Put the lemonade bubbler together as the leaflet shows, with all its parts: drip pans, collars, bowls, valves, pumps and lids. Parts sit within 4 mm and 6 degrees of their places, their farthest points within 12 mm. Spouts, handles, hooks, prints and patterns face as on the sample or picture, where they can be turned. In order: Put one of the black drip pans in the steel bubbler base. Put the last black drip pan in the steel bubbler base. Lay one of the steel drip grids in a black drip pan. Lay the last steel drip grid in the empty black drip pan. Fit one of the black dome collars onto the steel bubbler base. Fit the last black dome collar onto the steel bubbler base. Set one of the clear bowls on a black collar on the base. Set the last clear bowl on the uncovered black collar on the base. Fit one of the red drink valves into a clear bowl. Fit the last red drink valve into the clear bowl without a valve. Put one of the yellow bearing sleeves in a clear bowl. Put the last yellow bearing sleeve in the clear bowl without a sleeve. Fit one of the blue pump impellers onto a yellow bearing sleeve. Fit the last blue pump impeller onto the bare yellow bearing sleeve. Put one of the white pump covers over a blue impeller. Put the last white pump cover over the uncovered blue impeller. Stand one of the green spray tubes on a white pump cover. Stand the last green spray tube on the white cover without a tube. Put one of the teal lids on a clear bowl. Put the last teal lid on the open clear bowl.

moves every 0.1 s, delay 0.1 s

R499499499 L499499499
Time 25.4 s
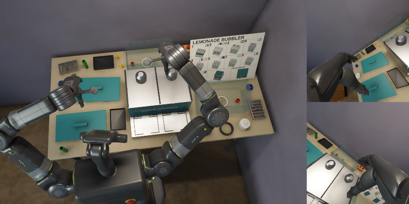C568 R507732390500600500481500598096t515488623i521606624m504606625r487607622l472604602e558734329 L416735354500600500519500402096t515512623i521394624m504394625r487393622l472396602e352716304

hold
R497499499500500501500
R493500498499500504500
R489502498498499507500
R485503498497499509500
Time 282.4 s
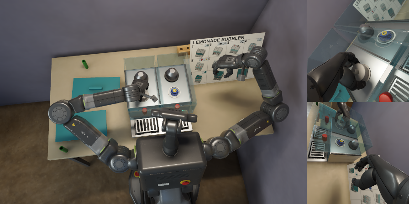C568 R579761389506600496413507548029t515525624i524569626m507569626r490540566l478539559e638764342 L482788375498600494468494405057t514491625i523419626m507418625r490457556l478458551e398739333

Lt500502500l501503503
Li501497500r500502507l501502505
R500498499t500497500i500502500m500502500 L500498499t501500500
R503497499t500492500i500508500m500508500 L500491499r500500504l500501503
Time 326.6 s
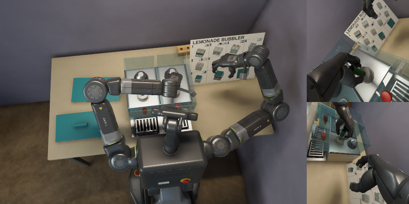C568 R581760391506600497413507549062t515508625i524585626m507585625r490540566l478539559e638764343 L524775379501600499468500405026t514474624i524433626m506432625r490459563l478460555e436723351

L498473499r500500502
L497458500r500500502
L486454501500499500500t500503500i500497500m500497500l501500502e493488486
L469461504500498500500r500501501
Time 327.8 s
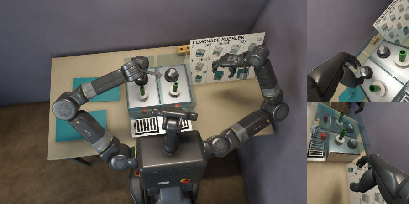C568 R581760390506600497413507549062t515508625i524585626m507585625r490540566l478539559e638764343 L478753388501600499481500402032t515477624i524430626m506430625r490460566l479461559e403729333

L444500510501495501500e474518482
L443500509501495501500e476518481
L447508508500495500500
L454523508500496500500
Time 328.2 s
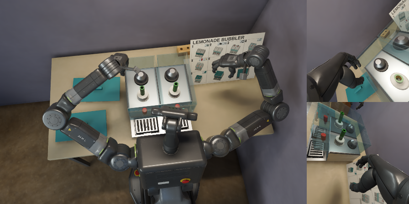C568 R581760390506600497413507549062t515508625i524585626m507585625r490540566l478539559e638764343 L452756394501600500489500401032t515477624i524430626m506430625r490460566l479461559e393737326

L461535507500497500500
L466542506500497501500
L467546505500497501500e483525482
L468546504500497500500
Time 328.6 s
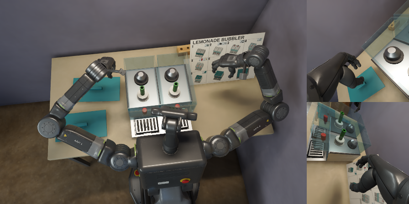C568 R581760391506600497413507549062t515508625i524585626m507585625r490540566l478539559e638764343 L439771397500600500493500400032t515477624i524430626m506430625r490460566l479461559e384749319

L468546504500497500500
L468547505500497500500
L468546506
L468546505501498500500
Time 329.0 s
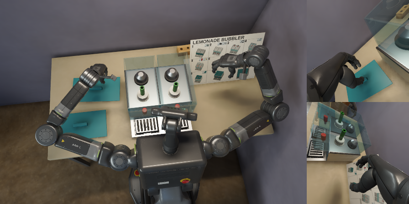C568 R581760391506600497413507549062t515508625i524585626m507585625r490540566l478539559e638764343 L426792399501600499496499400032t515477624i524430626m506430625r490460566l479461559e379760312

L468545505501497501500
L468545505500497501500
L471542505500497500500
L474539504501497500500e498508494
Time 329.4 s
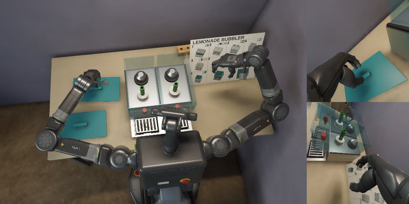C568 R581760390506600497413507549062t515508625i524585626m507585625r490540566l478539559e638764343 L413811402500600499500499400032t515477624i524430626m506430625r490460566l479461559e377767307

L482530502
L491518500
L498509499
hold
